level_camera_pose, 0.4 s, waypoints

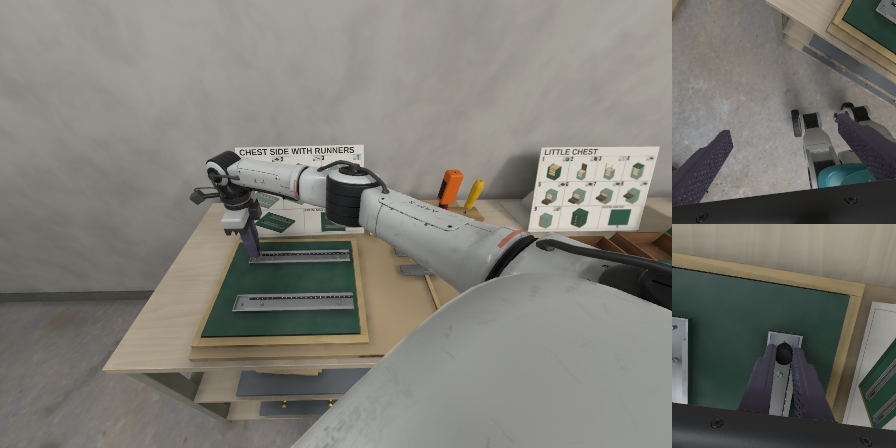R -238 488 445, 0 100 0, -3 0 100, 19. L -350 213 -32, 0 100 0, 78 0 63, 128. Base. Head -39 41. Camera 1359, 0 66 75, 100 0 0
R441622361500600500497500600019 L413553242500600500578500563128 B500500500 E500500

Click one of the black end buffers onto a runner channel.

R440625361500600500497500600000
